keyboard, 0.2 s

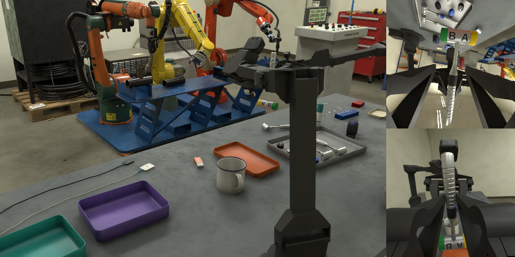R 255 277 1116, -67 -10 -74, -75 4 67, 15. L 232 312 1077, 62 44 65, -75 11 65, 46. Camera 582, 0 39 92, 100 -1 0

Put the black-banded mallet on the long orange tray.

R> x10 L> w2
